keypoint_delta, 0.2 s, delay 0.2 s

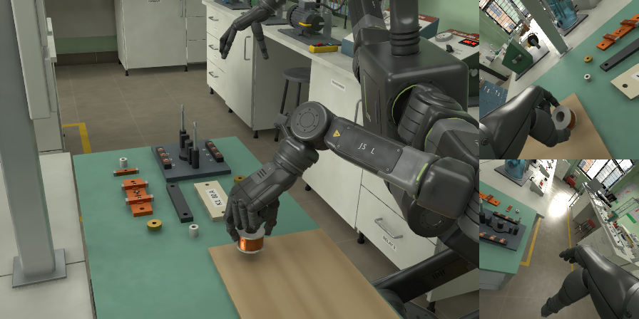R 22 336 1424, 0 100 0, -100 0 0, 96, tips 15 -12 123, 21 106 124, 4 106 125, -13 107 122, -28 104 102. L 30 497 765, 0 100 0, 94 0 33, 28, tips 15 -17 124, 15 -76 125, 6 -44 65, -9 -41 58, -21 -41 53. Base. Camera 556, 1 42 91, 100 -2 0

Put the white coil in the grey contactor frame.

R499501501500499500500500500 L468461588486500495514500506t501482497i501517497m500500497r499498498l500499498 B500500500
